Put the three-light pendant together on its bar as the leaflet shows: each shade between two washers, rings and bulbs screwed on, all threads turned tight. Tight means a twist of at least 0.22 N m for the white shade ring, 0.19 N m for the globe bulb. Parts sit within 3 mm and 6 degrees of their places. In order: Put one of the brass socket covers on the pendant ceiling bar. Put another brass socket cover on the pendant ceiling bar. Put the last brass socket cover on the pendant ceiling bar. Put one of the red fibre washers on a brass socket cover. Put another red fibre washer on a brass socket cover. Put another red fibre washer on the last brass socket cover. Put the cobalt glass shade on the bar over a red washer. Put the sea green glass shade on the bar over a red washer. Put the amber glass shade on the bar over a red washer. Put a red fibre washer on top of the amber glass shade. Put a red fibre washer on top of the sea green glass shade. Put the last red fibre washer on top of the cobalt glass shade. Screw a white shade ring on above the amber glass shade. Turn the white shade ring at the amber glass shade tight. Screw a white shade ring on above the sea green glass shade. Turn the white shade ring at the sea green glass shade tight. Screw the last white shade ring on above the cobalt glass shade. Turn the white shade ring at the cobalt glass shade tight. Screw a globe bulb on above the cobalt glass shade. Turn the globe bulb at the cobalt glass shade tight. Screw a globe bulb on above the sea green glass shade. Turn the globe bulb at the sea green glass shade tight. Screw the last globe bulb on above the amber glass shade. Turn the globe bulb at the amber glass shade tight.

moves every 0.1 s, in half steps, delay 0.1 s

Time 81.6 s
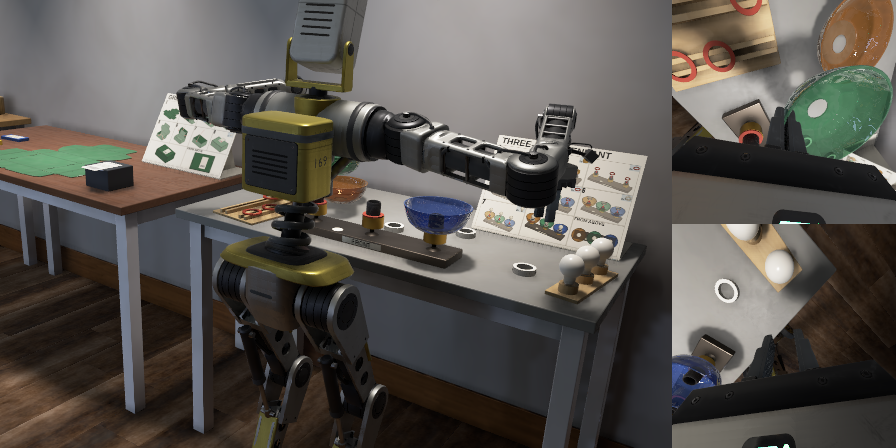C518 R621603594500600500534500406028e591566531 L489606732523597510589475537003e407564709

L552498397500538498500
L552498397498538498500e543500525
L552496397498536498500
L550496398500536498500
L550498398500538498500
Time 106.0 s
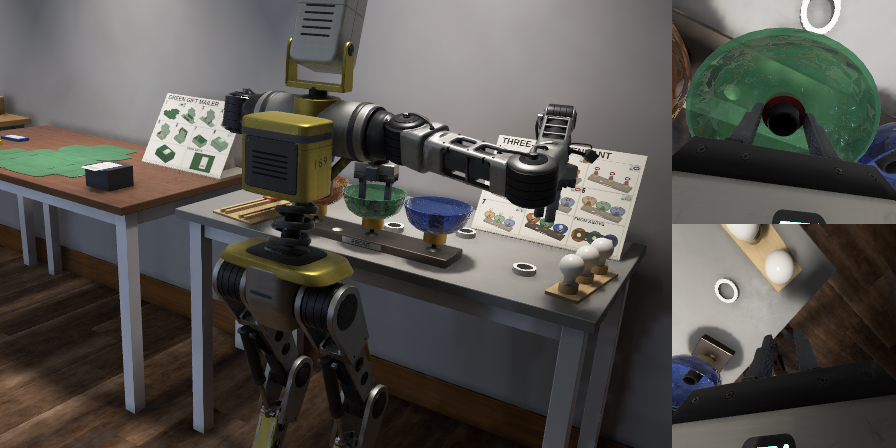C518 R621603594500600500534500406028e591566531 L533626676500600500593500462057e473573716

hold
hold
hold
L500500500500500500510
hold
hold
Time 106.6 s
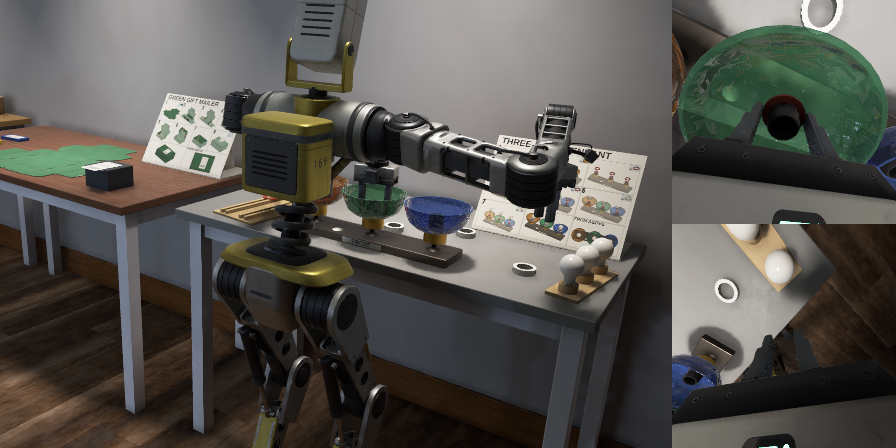C518 R621603594500600500534500406028e591566531 L533628676500600500593500462067e473574716

hold
L500484500
L500458500
L495432505500500500505
L485412516500498500500
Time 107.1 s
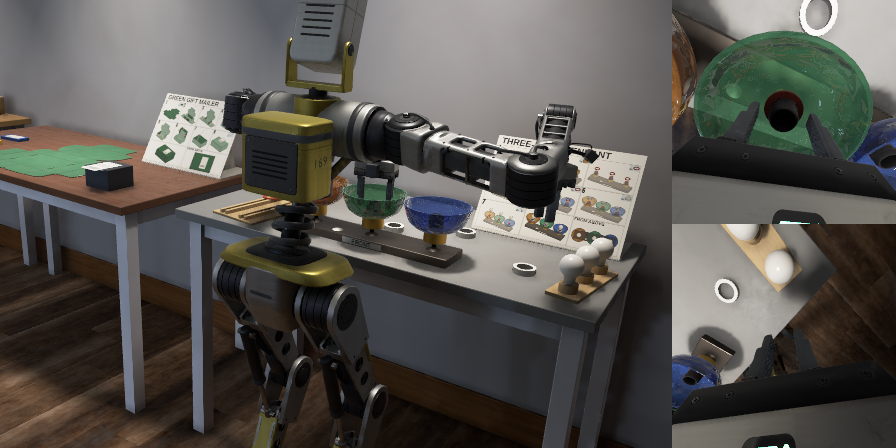C518 R621603594500600500534500406028e591566531 L533622677500600500593500462069e473572716

L468416536500496500500
L449440557
L434466573500498500500
L427486580500496500500
L425498582500496502500e396496506
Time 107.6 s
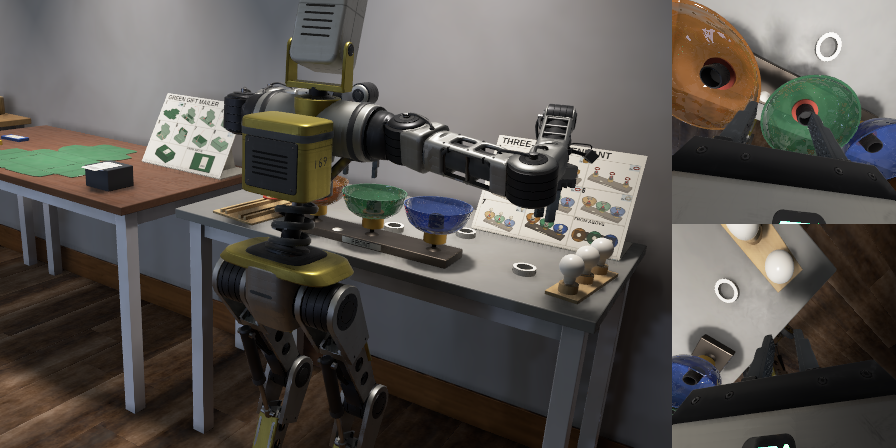C518 R621603594500600500534500406028e591566531 L521605690501600500594499465072e459563721

L425506582e395498498
L427508582500498502500
L427510582500496500500
L427510582
L427508582502498500500
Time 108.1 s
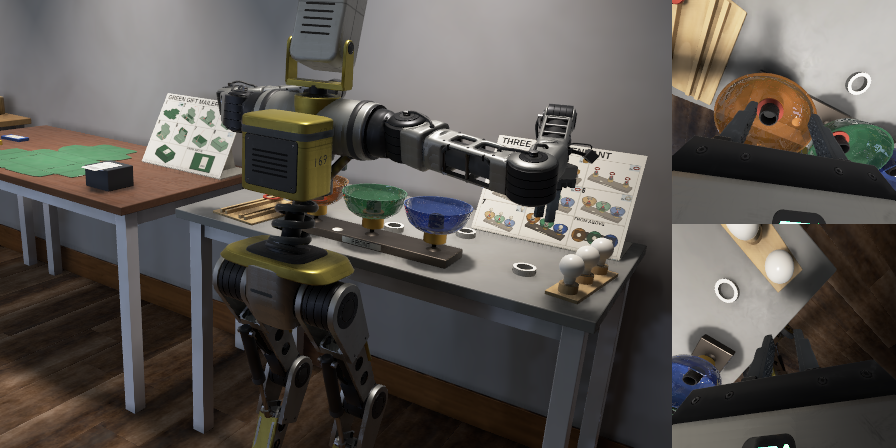C518 R621603594500600500534500406028e591565531 L501607713500600500595499468072e432564720

L427508582502498500500
L427508582500496502500
L427508582
L427510582502498500500
L427514580502496500500
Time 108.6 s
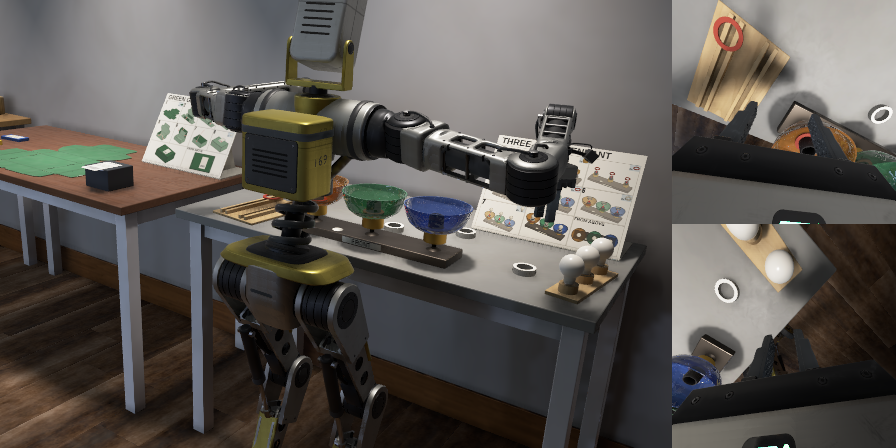C518 R621603594500600500534500406028e591565531 L481609735500600499595500470072e414564713

L427518580
L432530577500498500500
L435548571500496500500
L444566560
L459584546502496500500e500512500
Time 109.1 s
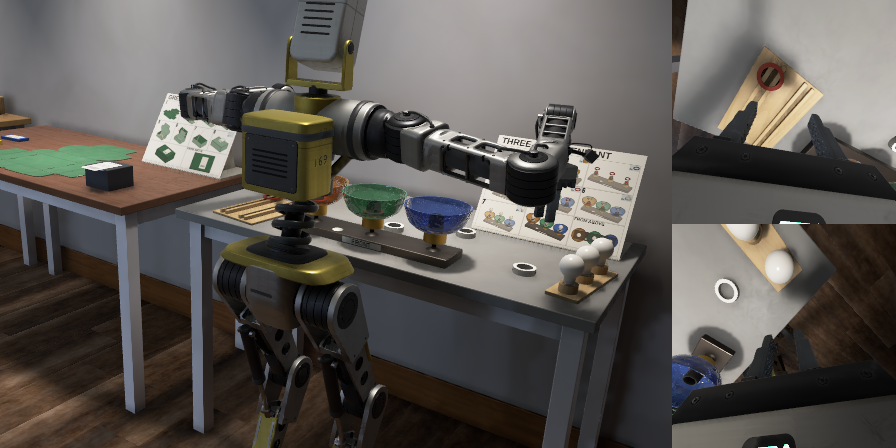C518 R621603594500600500534500406028e591565531 L464616754500600499596500472072e407565709

L475582529
L490562515502498500500
L497540504
hold
hold
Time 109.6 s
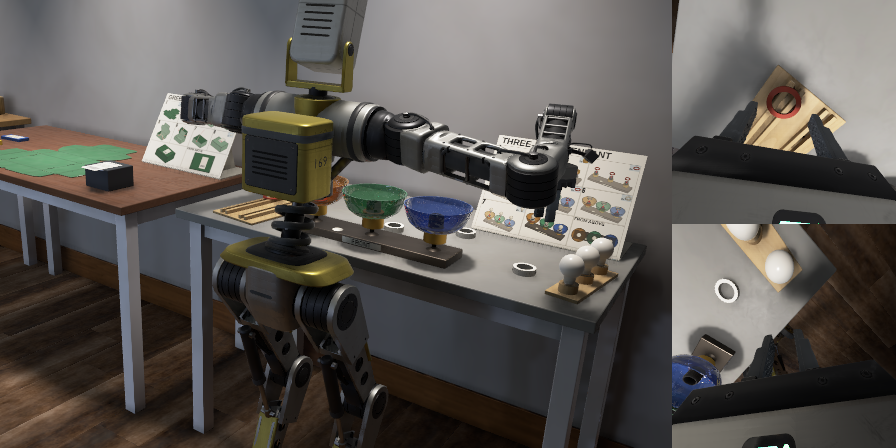C518 R621603594500600500534500406028e591566531 L457635761500600500597500475072e408569709

hold
hold
L500522500
L500544500
L500550498
L502540500
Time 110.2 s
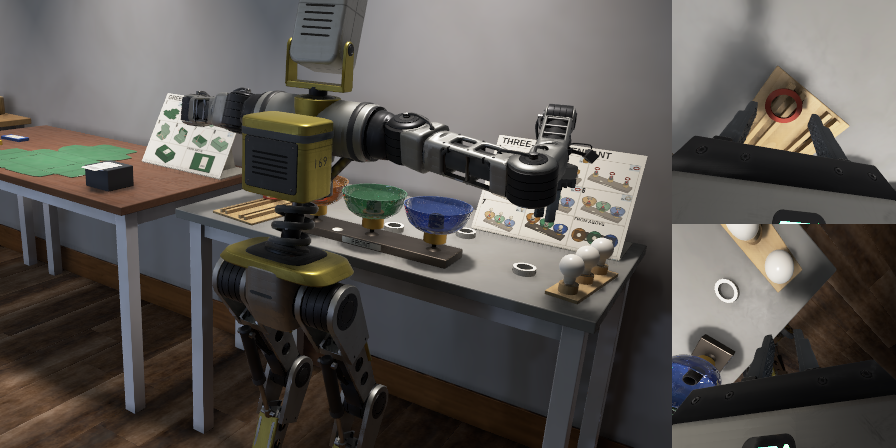C518 R621603594500600500534500406028e591566531 L457639761500600500597500475072e409570710

L500522500
L500508500
hold
L500500500500500500478
hold
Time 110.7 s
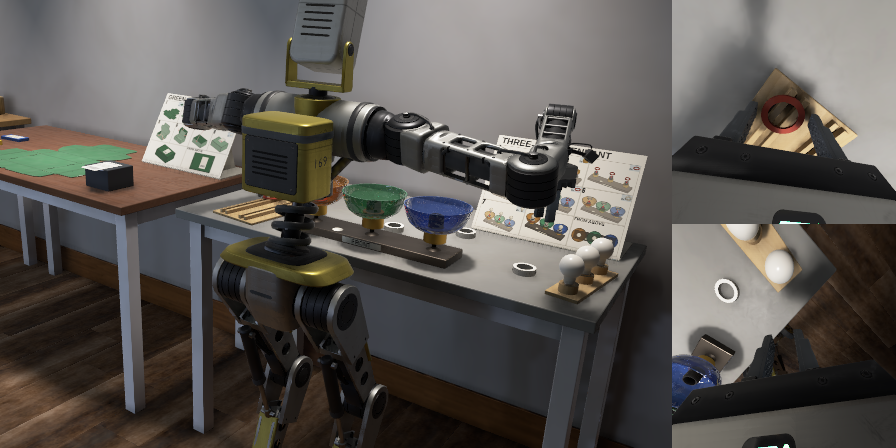C518 R621603594500600500534500406028e591566531 L458645761500600500597500475072e410572710

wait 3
L500500500500500500492
hold
hold
L511480494500500500490
L527462484
L553458472
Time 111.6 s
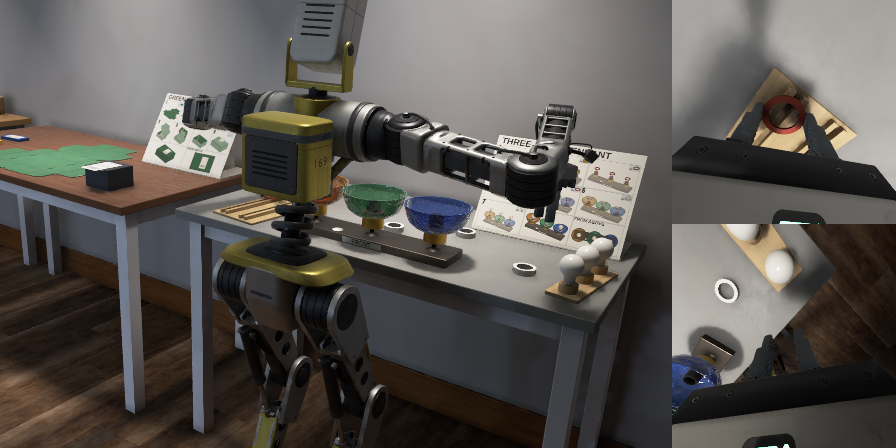C518 R621603594500600500534500406028e591566531 L458643761500600500597500475056e410572710

L577464459
L590468453
L590470451e541494522
L591474449
L591476449
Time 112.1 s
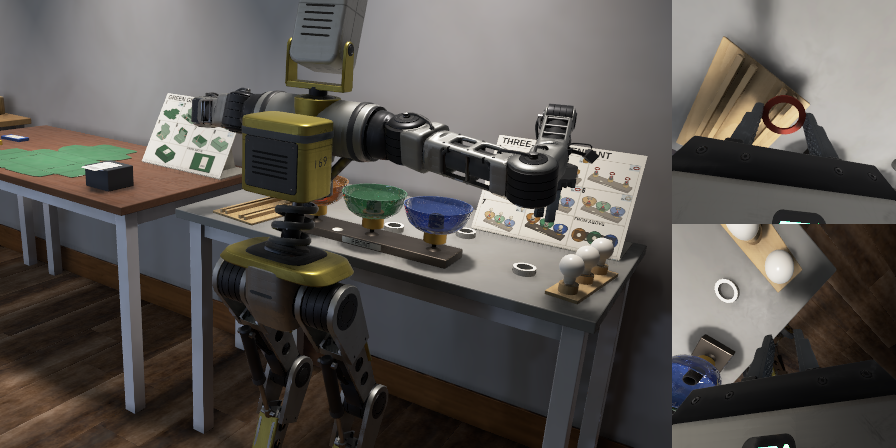C518 R621603594500600500534500406028e591566531 L478633750500600500597500475056e416571714

L592476451
L592474451
L590474451
L590474451
L590476451
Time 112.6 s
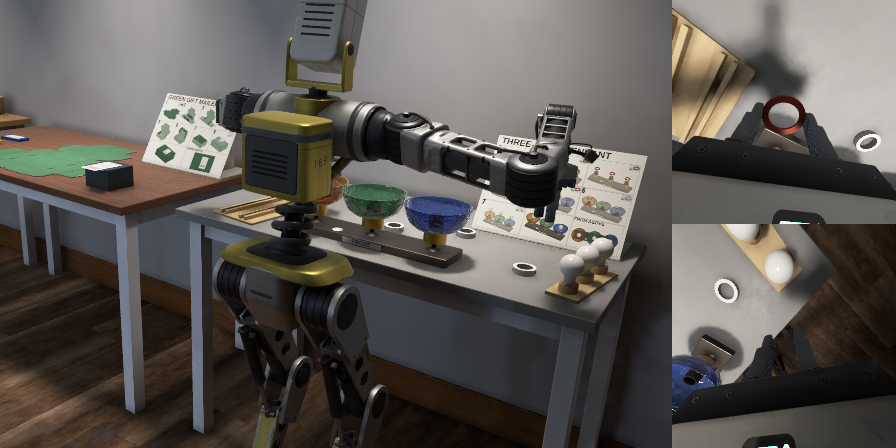C518 R621603594500600500534500406028e591566531 L500627737500600500597500475056e433571719

L590476451e584492509
L590474451e584484505
L591474449
L589476447
L587474445
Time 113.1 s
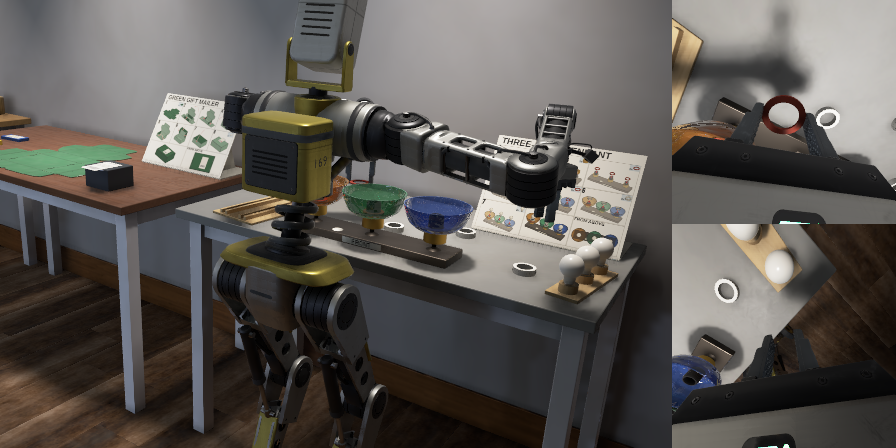C518 R621603594500600500534500406028e591566531 L527620723500600500597500475056e455569721

L584474442
L582474438
L577474433
L574474428
L568474423
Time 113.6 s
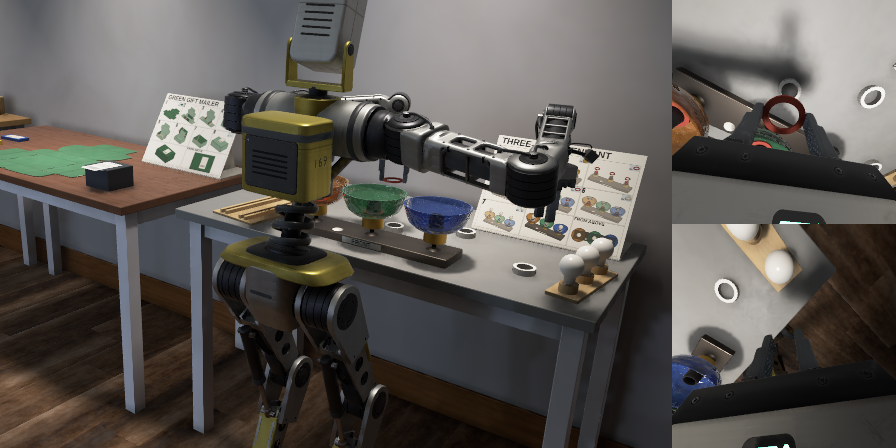C518 R621603594500600500534500406028e591566531 L550613706500600500597500475056e479566715

L563474419e567478460
L556474413
L546476408
L537478404
L529478401
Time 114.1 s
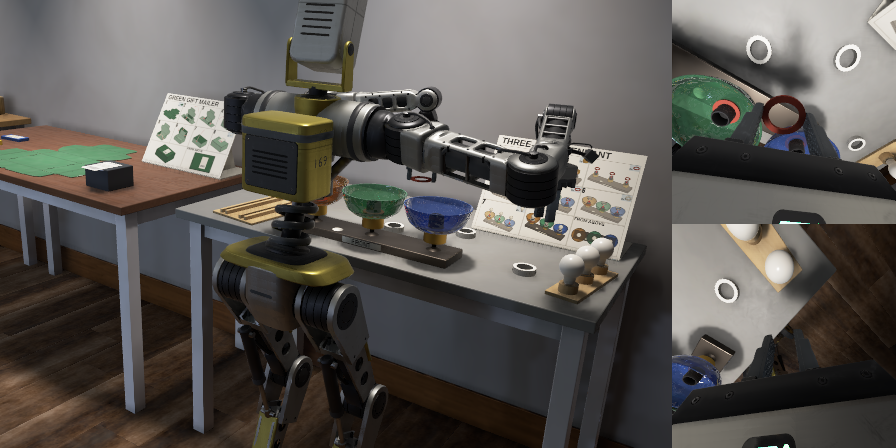C518 R621603594500600500534500406028e591566531 L566606683500600500597500475056e498562703

L520486398
Re500500500 L513498399e537482457
L510524410e528486464
L509550427e525508467
L507554457
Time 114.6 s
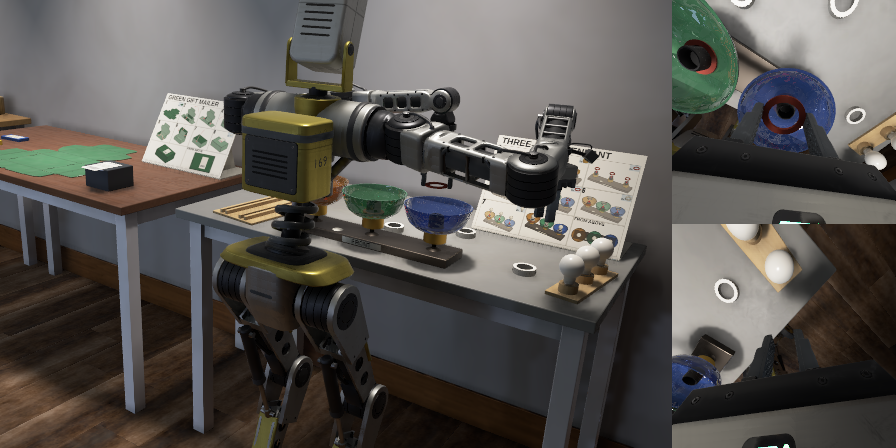C518 R621603594500600500534500406028e591566531 L571603659500600501597500475056e508558691

L503542482
L500524498
L500508500
hold
hold
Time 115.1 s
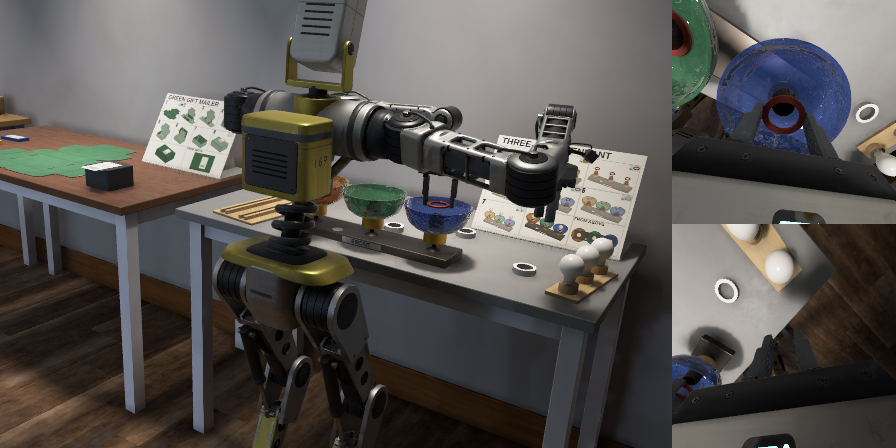C518 R621603594500600500534500406028e591566531 L572614651500600500597500475056e510563688

L500516502
L499530504
L499536504
L500532502
L500532500
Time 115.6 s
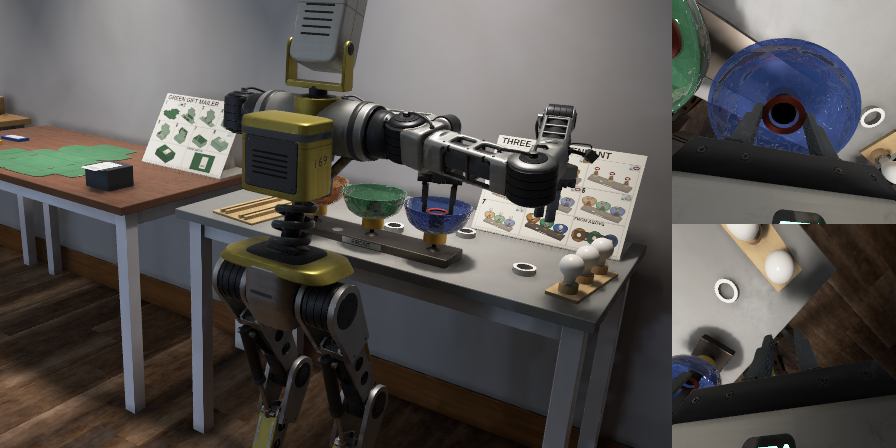C518 R621603594500600500534500406028e591566531 L572619651500600500597500475056e510565689

L500532500
L500530500
L500524500
L500514500
hold
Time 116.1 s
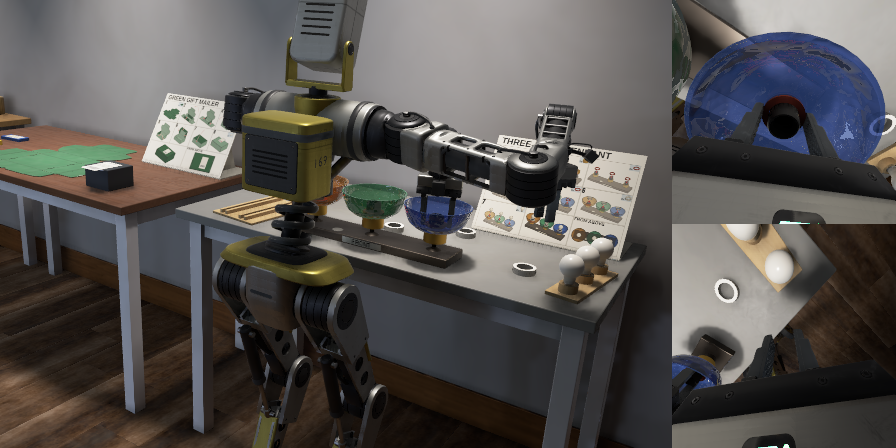C518 R621603594500600500534500406028e591566531 L572627651500600500597500475056e510570688

hold
L500500500500500500511
hold
hold
hold
L500496500
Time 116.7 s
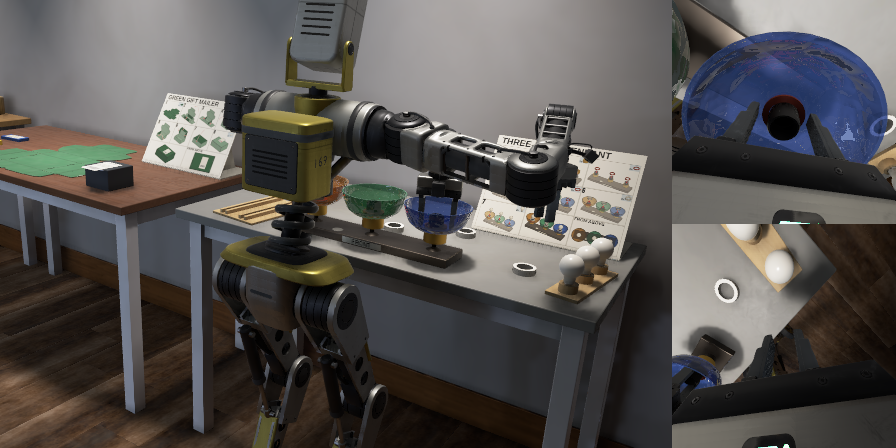C518 R621603594500600500534500406028e591566531 L572628651500600500597500475067e510570688

L500476500
L500450500500500500509
L499426506500502500500
L498414516500506500500e496448512
L495426544500508500500e484456524
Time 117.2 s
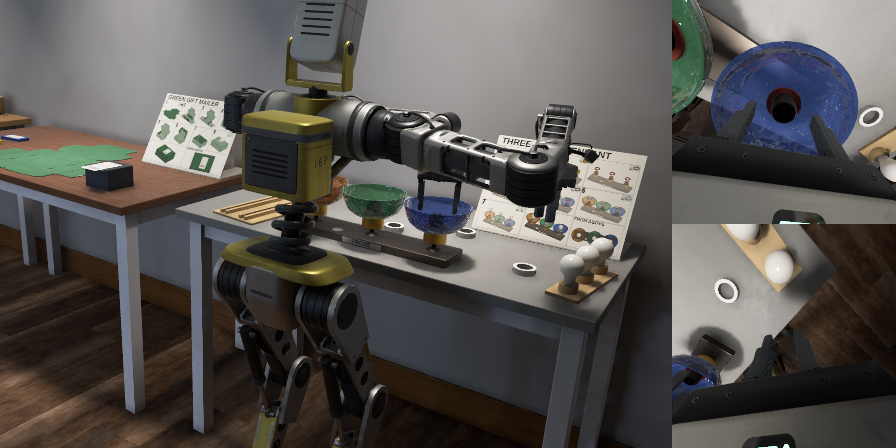C518 R621603594500600500534500406028e591566531 L572615652500600500596500473076e510565689

L491448573500510500500
L486480591500510500500
L485506597500508500500
L483518597500508502500
L479520598500508502500
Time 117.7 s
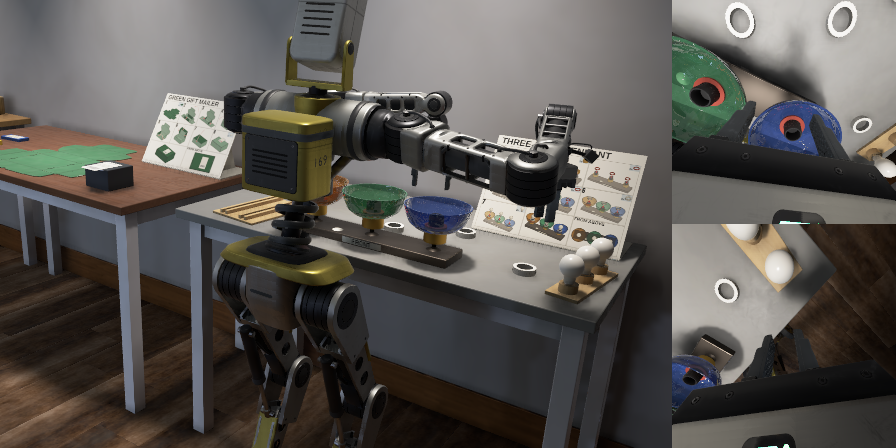C518 R621603594500600500534500406028e591566531 L569608673500600500594500465076e503559698

L473520597500508500500
L467522594500508500500
L457522586502508500500e448506539
L446524577502508500500e439506539
L449544555500508500500e445518532
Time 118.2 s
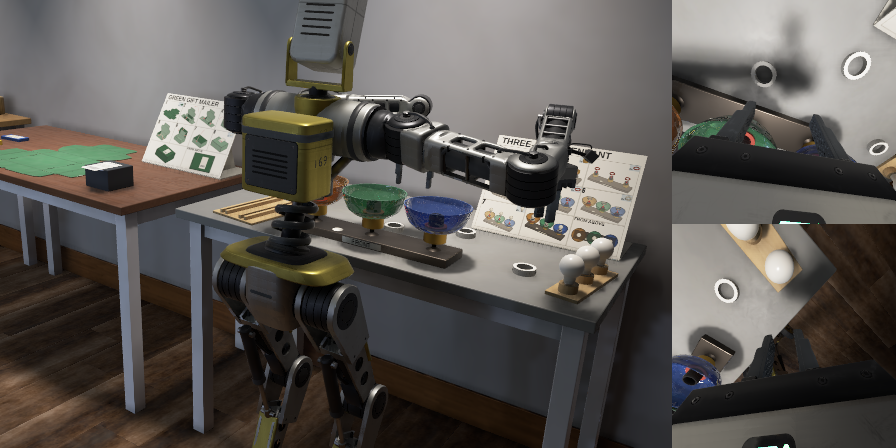C518 R621603594500600500534500406028e591566531 L559613698500600500591500458076e490563709

L458570536500508500500
L473590518500508500500
L487590508500508500500
L495572503500506500500
L498546502
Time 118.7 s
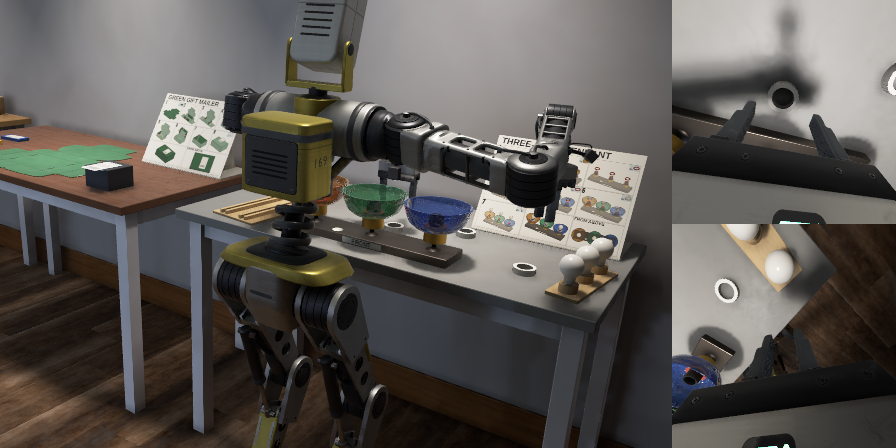C518 R621603594500600500534500406028e591566531 L551633706500600500587500451076e480572714

L500522500
hold
hold
hold
L500514500
L500530500
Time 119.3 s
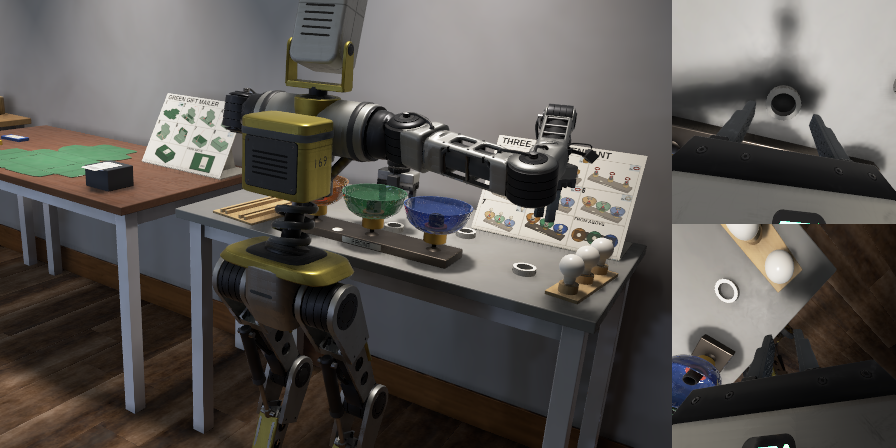C518 R621603594500600500534500406028e591566531 L551638706500600500587500451076e480575713

L500540500
L500538498
L500532498
L498524500
L500512502
